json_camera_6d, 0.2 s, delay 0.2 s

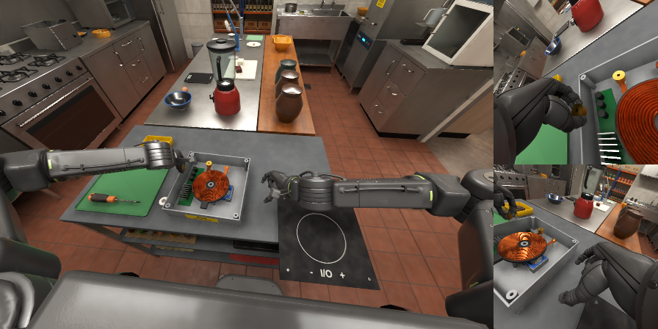R 60 84 541, -43 58 69, -6 -79 62, 40, tips 12 3 105, 13 75 105, 5 36 62, -8 34 56, -17 33 50. L -256 14 648, 0 63 77, 28 74 -61, 17, tips 13 -24 104, 20 -54 105, 5 -54 105, -8 -34 48, -18 -34 43. Base. Head 6 52. Camera 629, 0 -62 -78
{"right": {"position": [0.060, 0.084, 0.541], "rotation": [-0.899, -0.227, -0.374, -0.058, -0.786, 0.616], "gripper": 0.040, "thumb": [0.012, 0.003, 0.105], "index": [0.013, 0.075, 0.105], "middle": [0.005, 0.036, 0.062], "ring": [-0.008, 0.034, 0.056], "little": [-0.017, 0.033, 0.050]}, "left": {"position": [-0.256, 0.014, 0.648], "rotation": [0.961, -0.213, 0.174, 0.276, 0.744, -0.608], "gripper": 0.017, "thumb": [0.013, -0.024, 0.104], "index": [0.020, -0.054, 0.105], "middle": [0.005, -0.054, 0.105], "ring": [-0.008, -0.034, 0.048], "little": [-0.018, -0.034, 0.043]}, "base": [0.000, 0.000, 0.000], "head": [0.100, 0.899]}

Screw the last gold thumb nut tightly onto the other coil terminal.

{"right": {"position": [0.060, 0.084, 0.541], "rotation": [-0.899, -0.227, -0.375, -0.058, -0.786, 0.615], "gripper": 0.040, "thumb": [0.012, 0.004, 0.104], "index": [0.013, 0.075, 0.105], "middle": [0.006, 0.036, 0.062], "ring": [-0.008, 0.034, 0.055], "little": [-0.017, 0.033, 0.050]}, "left": {"position": [-0.163, -0.008, 0.667], "rotation": [0.694, -0.559, 0.453, 0.719, 0.536, -0.442], "gripper": 0.003, "thumb": [0.014, -0.044, 0.098], "index": [0.018, -0.044, 0.102], "middle": [0.005, -0.045, 0.101], "ring": [-0.008, -0.035, 0.047], "little": [-0.018, -0.034, 0.044]}, "base": [0.000, 0.000, 0.000], "head": [0.100, 0.899]}
